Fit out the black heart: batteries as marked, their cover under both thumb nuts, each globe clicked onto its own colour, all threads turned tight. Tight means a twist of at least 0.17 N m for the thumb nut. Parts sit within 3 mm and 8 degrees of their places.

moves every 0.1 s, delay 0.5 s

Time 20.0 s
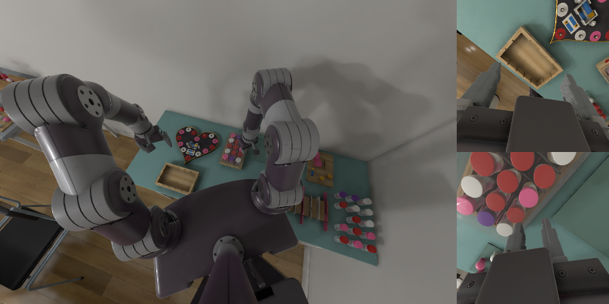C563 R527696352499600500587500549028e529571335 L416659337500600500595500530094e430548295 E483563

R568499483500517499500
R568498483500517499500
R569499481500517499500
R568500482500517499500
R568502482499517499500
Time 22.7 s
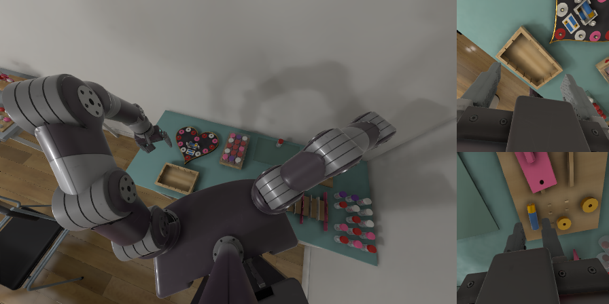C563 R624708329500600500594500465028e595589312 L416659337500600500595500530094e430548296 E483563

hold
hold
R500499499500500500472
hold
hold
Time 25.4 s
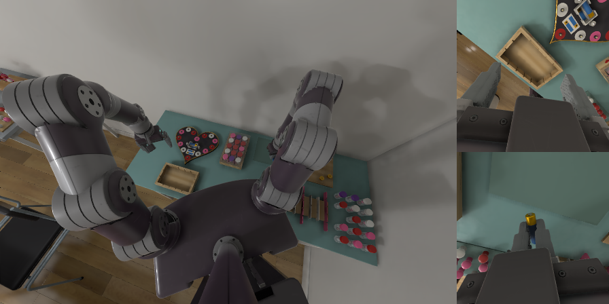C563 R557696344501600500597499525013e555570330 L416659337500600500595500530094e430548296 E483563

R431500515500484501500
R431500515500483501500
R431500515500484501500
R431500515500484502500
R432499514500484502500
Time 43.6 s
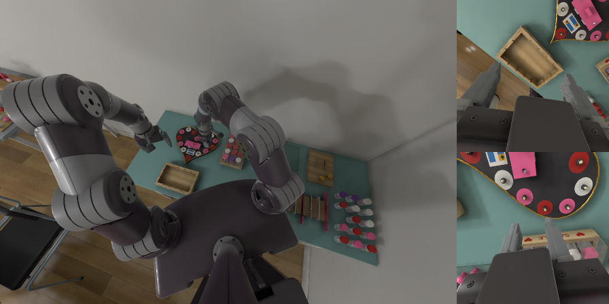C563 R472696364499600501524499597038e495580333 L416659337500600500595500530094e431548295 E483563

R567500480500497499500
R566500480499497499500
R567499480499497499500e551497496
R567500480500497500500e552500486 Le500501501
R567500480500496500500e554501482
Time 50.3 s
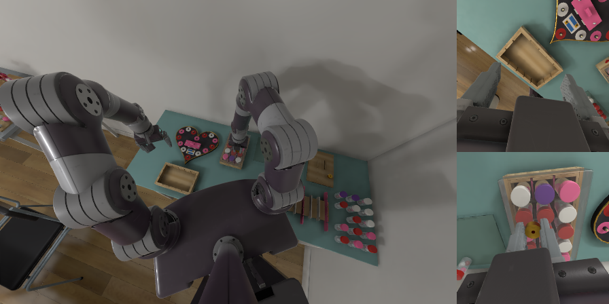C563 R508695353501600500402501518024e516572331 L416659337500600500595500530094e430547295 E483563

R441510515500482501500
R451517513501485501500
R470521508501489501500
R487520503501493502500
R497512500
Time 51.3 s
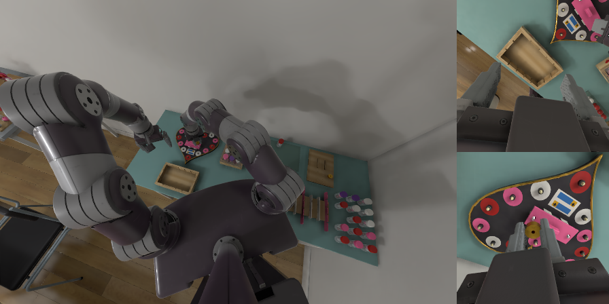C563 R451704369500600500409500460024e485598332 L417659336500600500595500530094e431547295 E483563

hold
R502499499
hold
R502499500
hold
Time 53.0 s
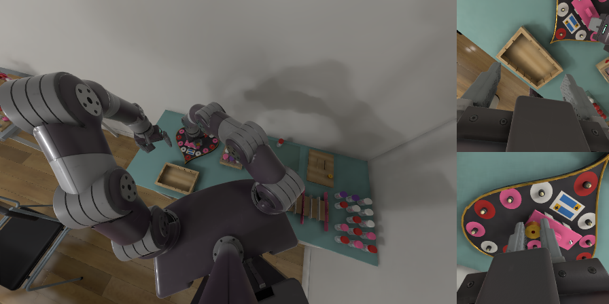C563 R451708369500600500409500459024e485602333 L416659337500600500595500530094e431547295 E483563

R501499499500558500500
R501499499500558500500
R501499499500559499500
R500499499500559500500
R500499499500559500500
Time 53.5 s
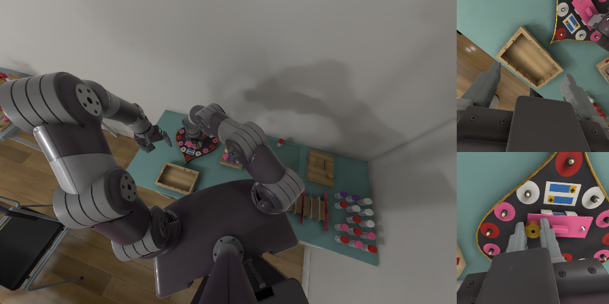C563 R451709369500600500401500515023e485603333 L416659337500600500595500530094e431547295 E483563

R500499499500558500500
R500499499500559500500
R500499499500559500500
R500499499500559500500
R500499499500558500500
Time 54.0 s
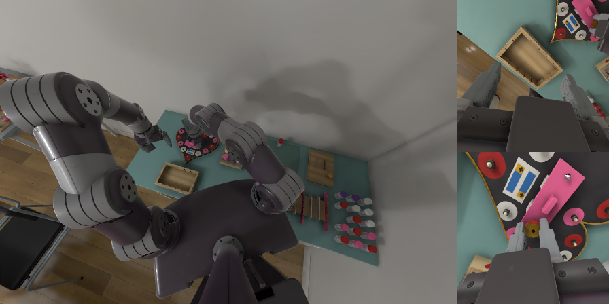C563 R451709369500600500468500595022e485602333 L416659337500600500595500530094e431547295 E483563

R500499499500559500500
R500499500500559500500
R500499500500559500500
R501499500500559499500
R501499500500558499500
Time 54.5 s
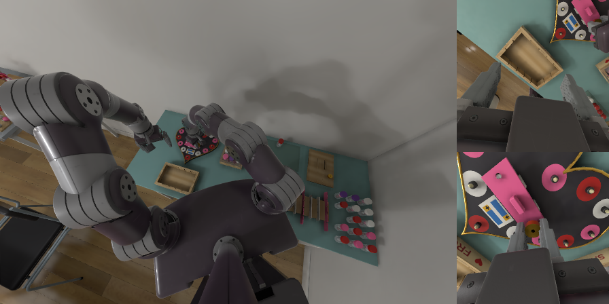C563 R451709369500600500569500572022e484602333 L416659337500600500595500530094e431547295 E483563

R501499500500558500500
R501499500500559500500
R501499500500559499500
R501499499500560499500
R502499499500558500500
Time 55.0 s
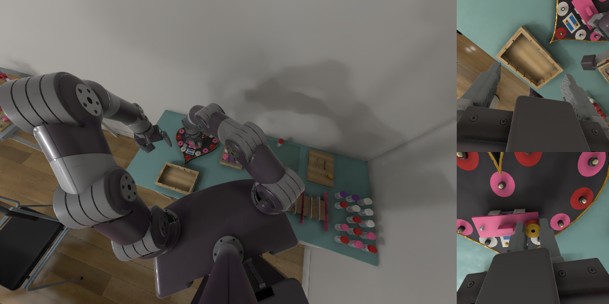C563 R450709369500600500596500471022e484603333 L416659337500600500595500530094e431547295 E483563

R502499499500558500500
R502499499500555499500
R501499499500535499500
hold
hold
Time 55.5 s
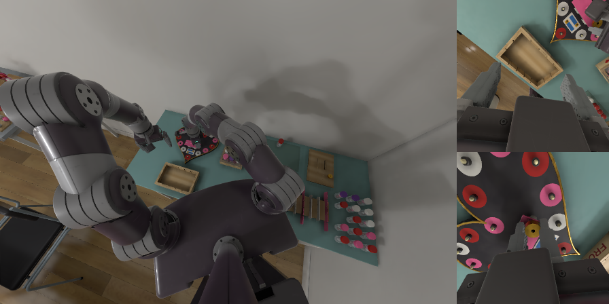C563 R450710369500600500518500402022e484603333 L416659337500600500595500530094e431547295 E483563

R501499499500500500500
hold
R501499499500500500510
R501499499500500500507
R501499499
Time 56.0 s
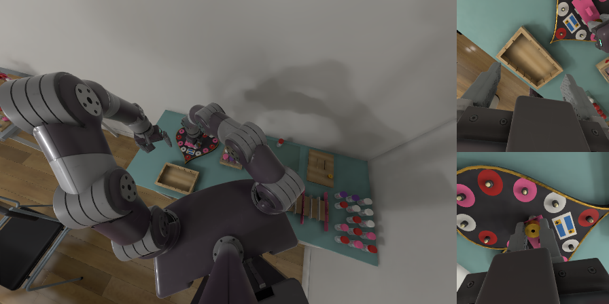C563 R450710369500600500447500415022e484603333 L416659336500600500595500530094e431547295 E483563

hold
R501498499500496500500
R501493499500476500500
R502489498500455500500
R502491498500445500500
R501496499500442500500
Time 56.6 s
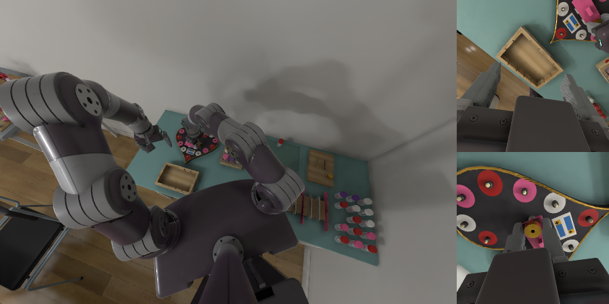C563 R451710369500600500447500415029e484603334 L416659337500600500595500530094e431547295 E483563

R500498500500441501500
R501499500500442501500
R501499499500442500500
R501499499500443500500
R501499499499442500500
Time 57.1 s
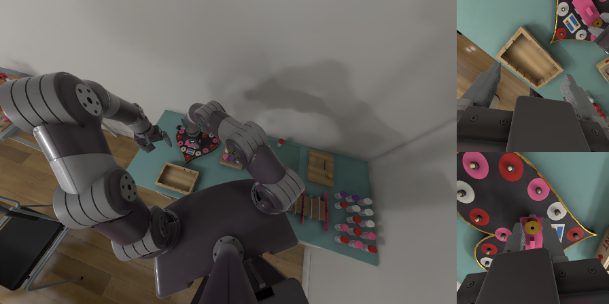C563 R451707369500600500499500400029e485600333 L416659337500600500595500530094e431547295 E483563

R501499499499442500500
R501499499500442500500
R501499500500442501500
R501499500500442501500
R501499499500442500500
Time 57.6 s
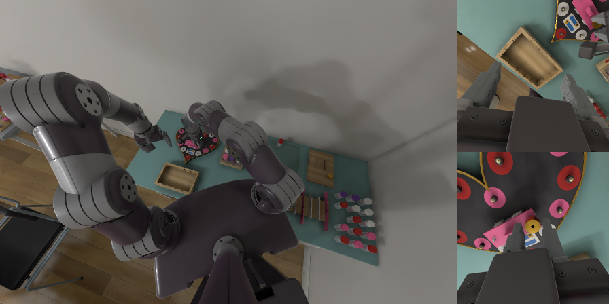C563 R451706369500600500588500452029e485599333 L416659337500600500595500530094e431547295 E483563

R501499499500442500500
R501499499500442500500
R501499499500442500500
R500499499500442501500
R500499500500442501500
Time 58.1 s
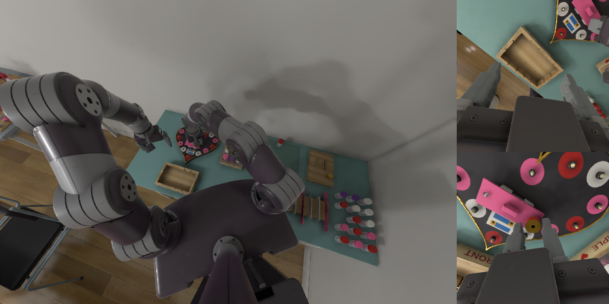C563 R451706369500600500584501555029e485600333 L416659337500600500595500530094e431547295 E483563

R501499500500442500500
R501499499500442500500
R501499499500442501500
R501499499500442501500
R501500499500445500500
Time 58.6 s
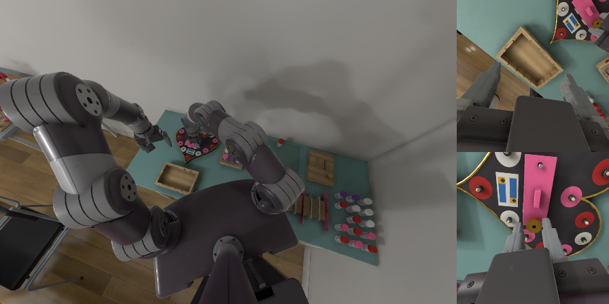C563 R451706369500600500491500600029e485600333 L416659337500600500595500530094e431547295 E483563

R501504499500466500500
R501508500
R501507500
R501502499501500500471
hold
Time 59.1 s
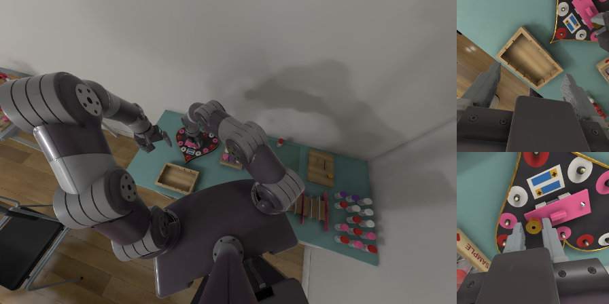C563 R451706369500600500408500539029e485600333 L416659337500600500595500530094e431547295 E483563

R501499498500500500500
R501499499
R501499499500504500500
R501500499500524500500
R501501499500546500500
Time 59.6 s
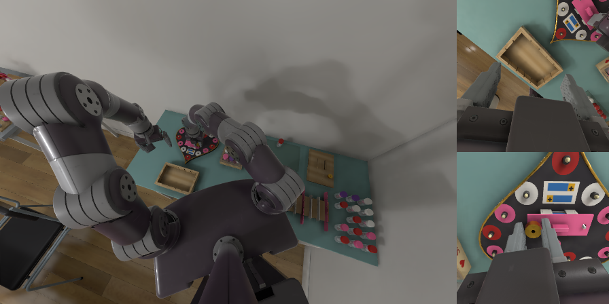C563 R451709369500600500400500510024e484602333 L416659337500600500595500530094e431547295 E483563

R501501499500556500500
R501501499500558500500e502505499 Le500501502
R501501499500558500500
R501501499500558500500
R501501499500558500500
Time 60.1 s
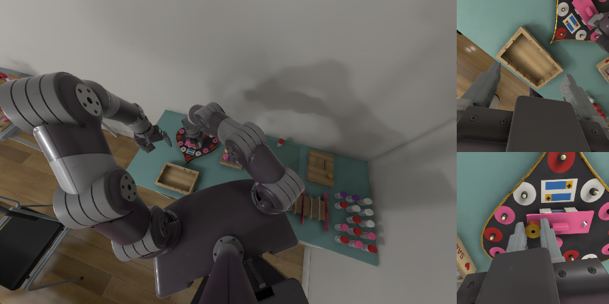C563 R451709369500600500403500525024e484602333 L416659337500600500595500530094e431547295 E483563

R501501499500558500500
R501501499500558499500
R501501499500559499500
R501501499500559500500
R501501499501558500500
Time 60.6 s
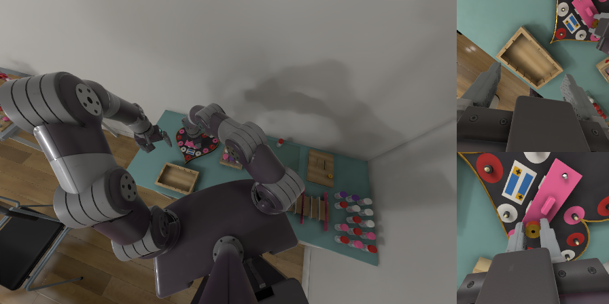C563 R451709369500600500473500596024e485603333 L416659337500600500595500530094e431547296 E483563

R501501499501558500500
R501501499500559500500
R501501499500559500500
R501501499500558500500
R501501499500558500500
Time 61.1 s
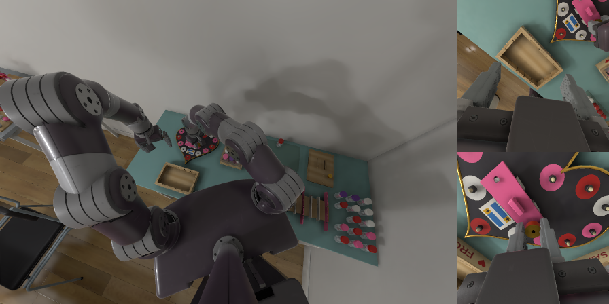C563 R451709369500600500573500569024e485603333 L416659337500600500595500530094e431547296 E483563

R501501499500558500500
R501501499500559500500
R501501499500558499500
R501501499500559499500
R501501499500559500500
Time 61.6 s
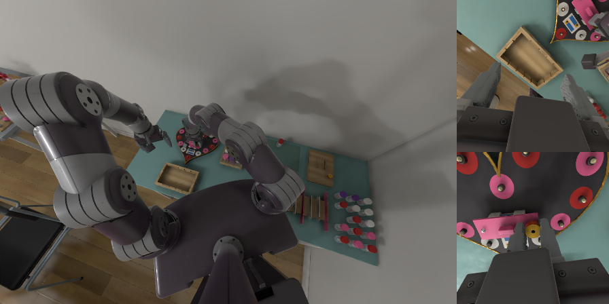C563 R451710369500600500595500469024e484603333 L416659337500600500595500530094e431547296 E483563

R500501499500559500500
R500501499500554500500
R501501499500534500500
hold
hold
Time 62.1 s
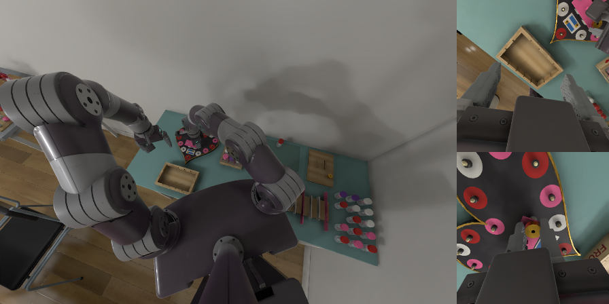C563 R451710369500600500517500402024e484603334 L416659337500600500595500530094e431547296 E483563

hold
R501499499
hold
hold
hold
